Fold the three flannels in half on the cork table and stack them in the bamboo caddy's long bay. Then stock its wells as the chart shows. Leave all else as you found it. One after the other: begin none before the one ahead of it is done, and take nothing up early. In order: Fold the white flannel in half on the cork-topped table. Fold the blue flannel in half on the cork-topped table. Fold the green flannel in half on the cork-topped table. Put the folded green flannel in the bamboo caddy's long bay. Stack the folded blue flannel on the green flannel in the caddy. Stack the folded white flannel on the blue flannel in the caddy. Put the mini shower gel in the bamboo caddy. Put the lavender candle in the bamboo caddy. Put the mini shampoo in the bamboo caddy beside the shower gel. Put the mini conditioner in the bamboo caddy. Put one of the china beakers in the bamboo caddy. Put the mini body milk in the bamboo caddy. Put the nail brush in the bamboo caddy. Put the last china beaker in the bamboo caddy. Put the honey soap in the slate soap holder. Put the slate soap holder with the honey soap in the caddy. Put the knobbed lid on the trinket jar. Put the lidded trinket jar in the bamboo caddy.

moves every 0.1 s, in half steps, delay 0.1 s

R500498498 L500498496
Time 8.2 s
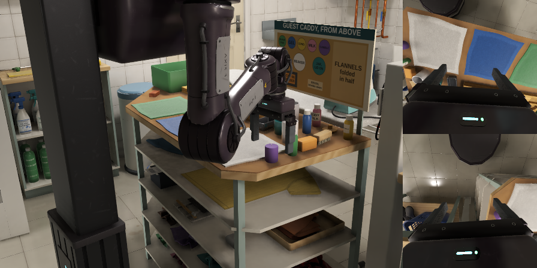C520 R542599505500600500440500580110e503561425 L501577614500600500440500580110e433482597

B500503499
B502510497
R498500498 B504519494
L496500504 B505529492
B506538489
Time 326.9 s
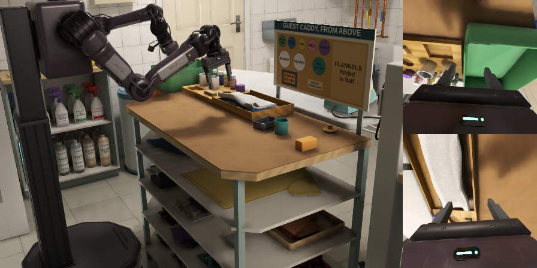C520 R516601688518598511415521452084e436589642 L466598778535591520451500587069e371545781

B500489500
B499481500
B499473499
B499466499
R500498494 L500498494500500500500 B499460499
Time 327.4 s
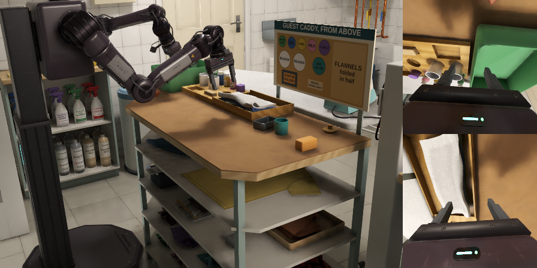C520 R522601677518598511415521452084e442589632 L471598767536591520451500587069e377545771

B499454500
B498448500
B498444499
L498496496 B498440499
B498436499
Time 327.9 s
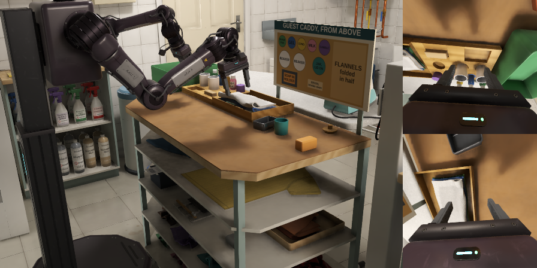C520 R535601651518598511415521452084e455589606 L485598741536591520451500587069e391545745

B498434499
B498433499
B498432499
B498431499
B498433499
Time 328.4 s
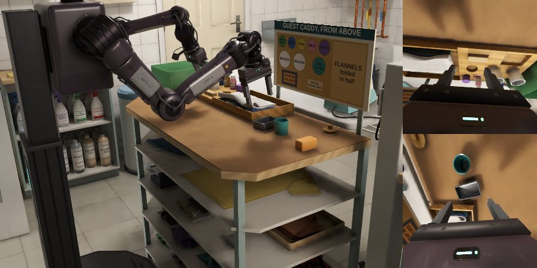C520 R553601617518598510415521452084e472589572 L503598707536591520451500587069e408545711

B498435499
B498438499
B499442499
B499446499
B498451500
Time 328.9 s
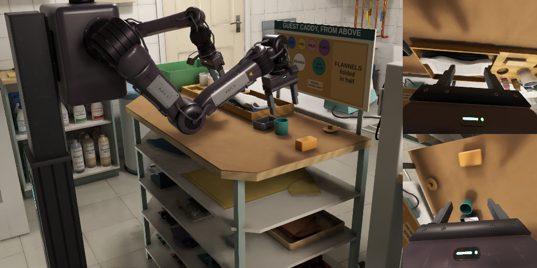C520 R567601589518598511415521453084e485589547 L518598679536591520452500588069e421545687

B498457500
B499463499
B499469499
B499477500
B500485500
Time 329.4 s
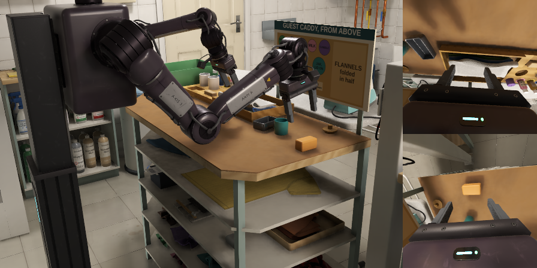C520 R577601568518598511414521453084e496589525 L528598659536591520452500588069e433545664

B500493500
hold
hold
hold
hold
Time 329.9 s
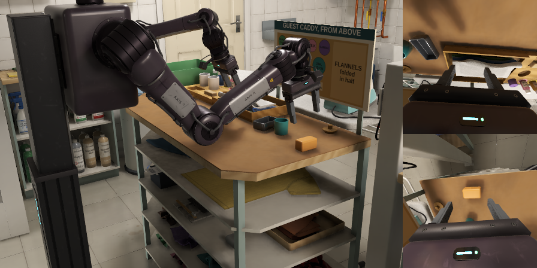C520 R578601568518598510414521453084e497589523 L528598659536591519452500588069e434545663

hold
R500504498500500502500
R500510500498500504500
R502518502496498506500
R504526502496498508500
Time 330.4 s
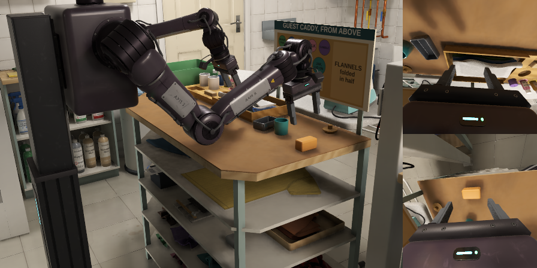C520 R578603568516598509414518452084e498589524 L529598658536591519452500588069e434545663

R506534504494498510500
R506538504493498512500 L498498498
R504540504493498512500
R504536502493500512500
R502532502496500508500
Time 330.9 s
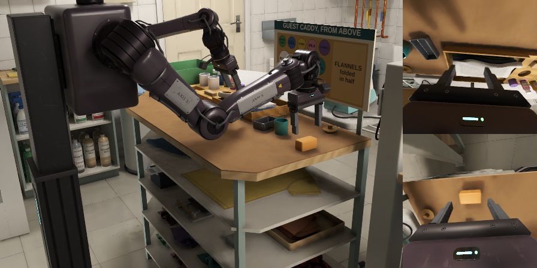C520 R580614570504600503414505450084e502585525 L529598658536591519452500588069e434545663

R500528500498500506500
R498524498498500504500
R498518498498500502500
R496516498
R498512498500500502500
